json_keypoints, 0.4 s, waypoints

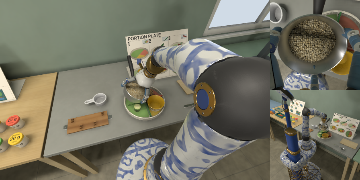R 432 6 134, 28 26 -93, -30 -89 -34, 132, tips 0 -80 147, 63 34 147, -62 34 147. Base. Head -15 49. Camera 15 131 632, 63 -17 -76, -26 -97 0
{"arm": {"points": [398.6, -24.9, 245.1, 454.6, 74.0, 159.9, 408.7, -61.2, 108.2], "thumb": [0.0, -79.6, 146.5], "index": [62.7, 33.8, 147.3], "middle": [-62.4, 33.9, 147.1]}, "base": [0.0, 0.0, 0.000], "head": [-0.260, 0.861]}

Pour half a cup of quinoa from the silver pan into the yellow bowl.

{"arm": {"points": [370.4, -73.9, 227.7, 434.1, 36.9, 175.3, 401.7, -67.7, 93.4], "thumb": [0.0, -62.8, 151.0], "index": [41.7, 15.7, 149.3], "middle": [-40.8, 17.0, 149.1]}}
